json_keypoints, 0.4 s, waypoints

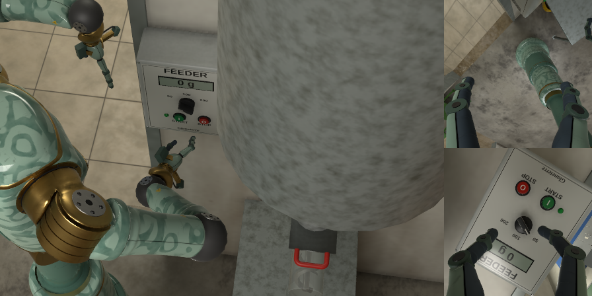R 368 46 1141, 81 50 -30, -57 60 -56, 40, tips 0 -26 97, 0 25 97. L 279 225 1292, 0 0 -100, 0 -100 0, 83, tips 0 50 96, 0 -49 97. Camera -96 -676 2573, 32 40 -86, 79 -61 1
{"right": {"points": [270.0, -13.8, 1176.3, 384.9, 27.9, 1157.3, 350.6, 64.1, 1124.1], "thumb": [0.0, -25.8, 96.6], "index": [0.0, 25.1, 96.9]}, "left": {"points": [279.4, 225.0, 1412.3, 279.2, 173.2, 1292.4, 279.2, 276.4, 1292.2], "thumb": [0.0, 49.7, 96.4], "index": [0.0, -49.4, 96.7]}}

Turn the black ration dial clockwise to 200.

{"right": {"points": [308.0, 2.7, 1143.5, 407.8, 72.7, 1164.1, 384.0, 95.8, 1114.5], "thumb": [0.0, -25.7, 96.6], "index": [0.0, 25.3, 96.9]}, "left": {"points": [279.5, 225.2, 1412.1, 279.4, 173.5, 1292.2, 279.4, 276.7, 1292.1]}}
